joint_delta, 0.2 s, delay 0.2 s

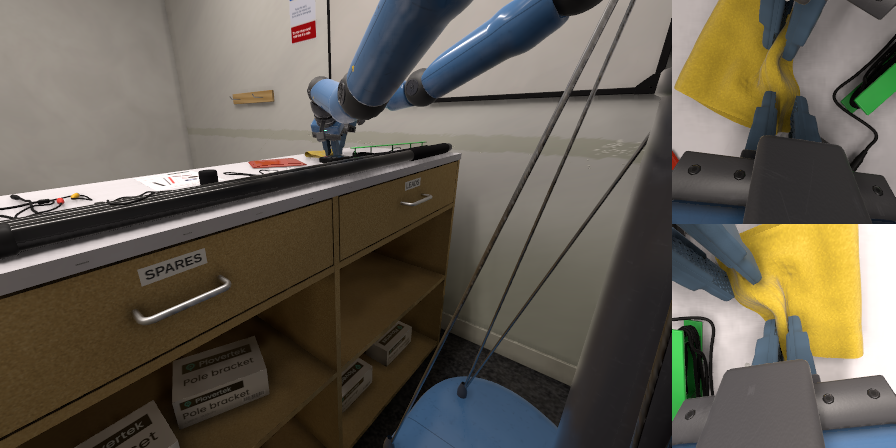R joints 11 59 42 18 -102 -100, 722 -271 919, 4 29 -96, 100 4 5, 11. L joints -30 54 48 17 -72 -40, 687 -210 921, 28 -48 -83, -92 -37 -10, 18. Torso joints 598. Camera -40 567 1041, 64 -69 -34, -74 -67 -2

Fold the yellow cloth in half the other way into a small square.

R500507471499512497496 L497500489481518494491
